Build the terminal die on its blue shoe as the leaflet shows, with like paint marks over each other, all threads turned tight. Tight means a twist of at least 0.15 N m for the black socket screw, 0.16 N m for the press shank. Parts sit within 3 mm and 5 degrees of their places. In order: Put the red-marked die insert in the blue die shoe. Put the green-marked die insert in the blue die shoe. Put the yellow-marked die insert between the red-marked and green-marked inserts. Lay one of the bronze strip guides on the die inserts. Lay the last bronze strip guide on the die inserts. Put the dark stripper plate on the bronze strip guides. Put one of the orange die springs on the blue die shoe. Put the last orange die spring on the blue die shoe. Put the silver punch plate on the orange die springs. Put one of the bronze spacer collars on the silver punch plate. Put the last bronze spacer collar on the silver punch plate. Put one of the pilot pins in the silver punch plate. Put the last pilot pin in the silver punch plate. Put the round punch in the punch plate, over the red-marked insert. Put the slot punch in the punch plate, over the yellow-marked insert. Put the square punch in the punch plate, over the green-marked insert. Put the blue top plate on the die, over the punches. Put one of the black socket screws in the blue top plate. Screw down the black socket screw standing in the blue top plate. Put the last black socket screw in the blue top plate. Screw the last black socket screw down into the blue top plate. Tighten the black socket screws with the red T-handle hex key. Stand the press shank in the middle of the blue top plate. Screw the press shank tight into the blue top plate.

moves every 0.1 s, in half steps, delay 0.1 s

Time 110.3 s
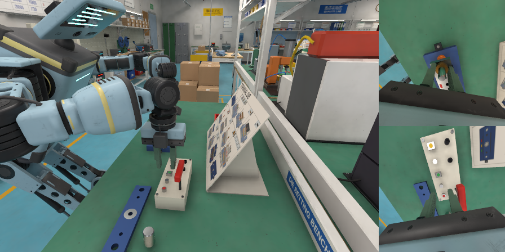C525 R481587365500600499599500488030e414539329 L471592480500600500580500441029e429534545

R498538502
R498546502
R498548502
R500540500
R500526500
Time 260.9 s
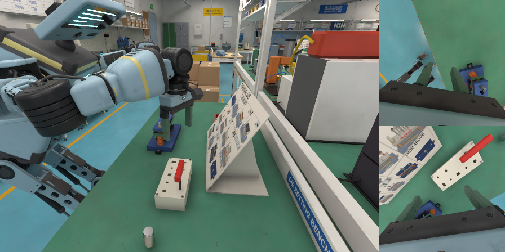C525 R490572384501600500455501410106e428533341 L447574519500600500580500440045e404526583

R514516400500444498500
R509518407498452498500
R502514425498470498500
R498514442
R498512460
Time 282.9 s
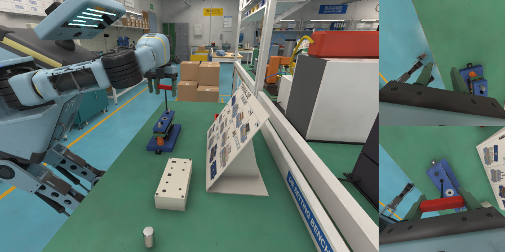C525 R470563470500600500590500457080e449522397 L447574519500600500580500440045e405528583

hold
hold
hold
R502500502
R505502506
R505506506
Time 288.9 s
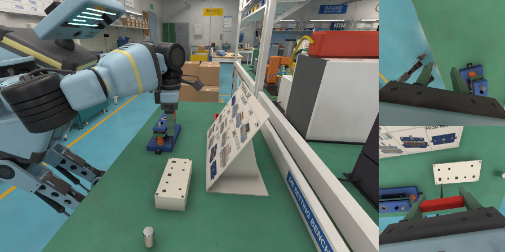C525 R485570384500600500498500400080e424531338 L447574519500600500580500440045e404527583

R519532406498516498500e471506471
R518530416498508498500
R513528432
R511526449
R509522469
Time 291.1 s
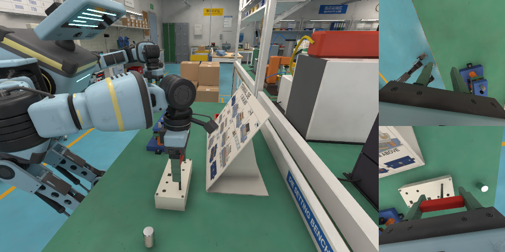C525 R491585358500600500488500401080e419536332 L447574519500600500580500440045e405528583

R500510500
R500510500
R500510500
R500510500
R500512500
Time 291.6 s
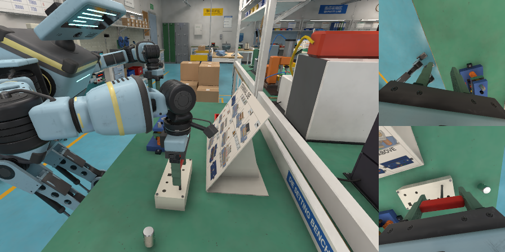C525 R491588358500600500488500401080e419537332 L447574519500600500580500440045e405528583

R500512500
R500510500
R500510500
R500510500
R500512500
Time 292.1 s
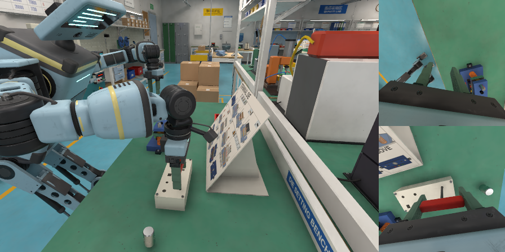C525 R491591358500600500488500401080e419538332 L447574519500600500580500440045e405528583

R500512500
R500510500
R500508500
R500506500
hold
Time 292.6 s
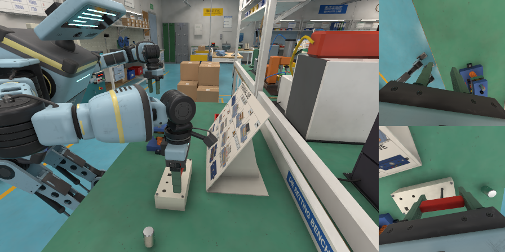C525 R491594358500600500488500401080e419539332 L447574519500600500580500440045e405528583

hold
R500502500500500500510
R500502500500500500508
R500498500
R500486500
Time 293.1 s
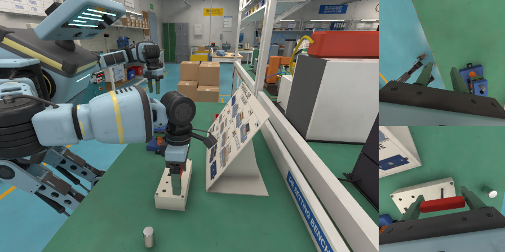C525 R491594358500600500488500401088e419539332 L447574519500600500580500440045e405528583

R500472500502500500500
R500454500
R498442498
R495444494
R491458487500500500465
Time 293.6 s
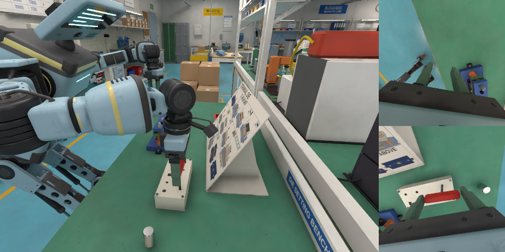C525 R491585358500600501488501401088e419536332 L447574519500600500580500440045e405528583

R476472466
R462480446
R454484426e446494463
R453490416
R461510415
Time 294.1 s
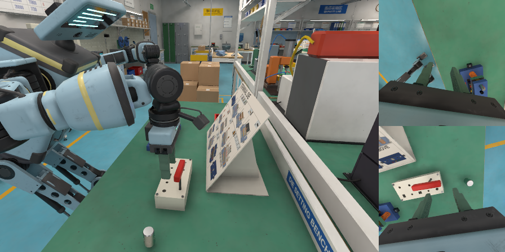C525 R482577344501600501488501401053e407534325 L447574519500600500580500440045e405528583

R472534420
R479556430498498502500
R484568445
R490566465
R494556481
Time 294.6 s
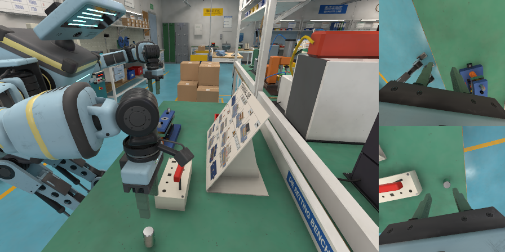C525 R475589326499600500489500401053e399538321 L447574519500600500580500440045e405528583

R497540490
R500522496
R500510500
hold
R500500500
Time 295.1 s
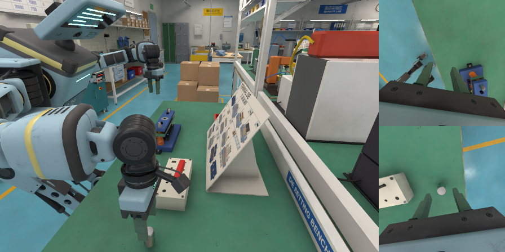C525 R475597324499600500489500401053e398539320 L447574519500600500580500440045e405528583

hold
hold
R498512500
R498524502500500498500
R498536502
R498540500
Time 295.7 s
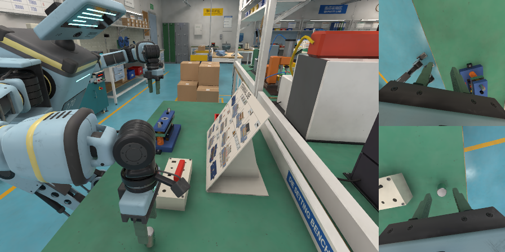C525 R474601325500600500489500401053e398540320 L447574519500600500580500440045e405528583

R500532500
R500520500
hold
hold
R500500500500500500462
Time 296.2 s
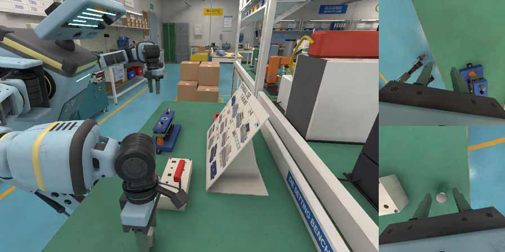C525 R474606325500600500489500401053e398541320 L447574519500600500580500440045e405528583

hold
hold
hold
hold
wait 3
R500488502
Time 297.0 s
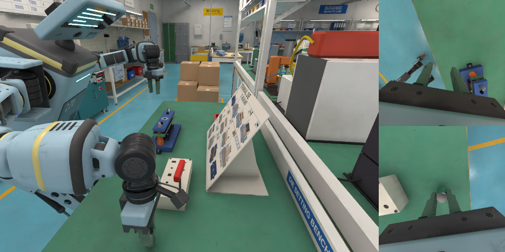C525 R474606325500600500489500401025e398541320 L447574519500600500580500440045e405528583

R499476506
R496460524
R493450547
R487446570500498500500
R485450586500496502500
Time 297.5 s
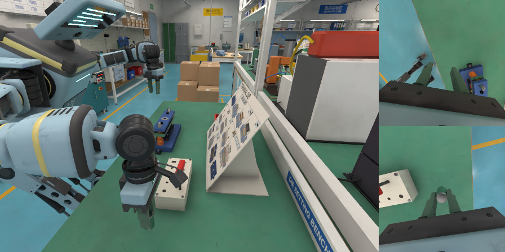C525 R473597332501600500489500401025e397540320 L447574519500600500580500440045e405528583

R486454596500494502500e514486503
R488460600502494502500
R488462602502494500500
R488466600500494500500
R490466602500494500500
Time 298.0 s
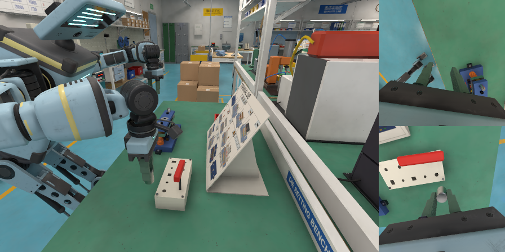C525 R469585360501600500495500400025e403537322 L447574519500600500580500440045e405527583

R493468605502494502500
R492470603502492502500e553486531
R494470603500492500500e556478535
R494472603500494500500
R496474603500494500500
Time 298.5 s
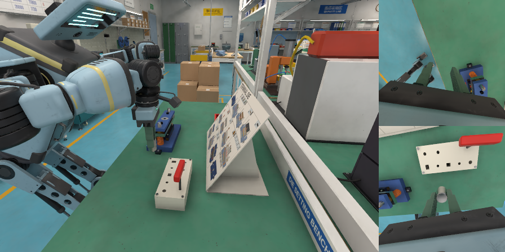C525 R468578386500600500501500400025e414534329 L447574519500600500580500440045e405528583

R499476605500494500500
R499478605502494500500
R501482604502494502500
R503482604500494500500e560482572
R503484606500494500500e554480579
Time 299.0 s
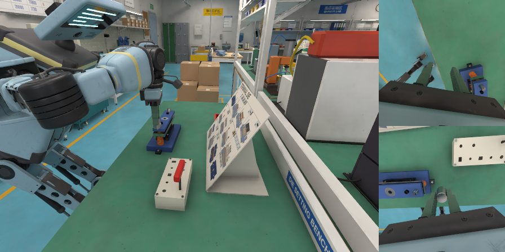C525 R468572414500600500506500400025e431530345 L447574519500600500580500440045e405528583

R503488606500494500500e551482583
R503494606500494500500e541484586
R505498604502492500500
R506504600
R507512588500496498500
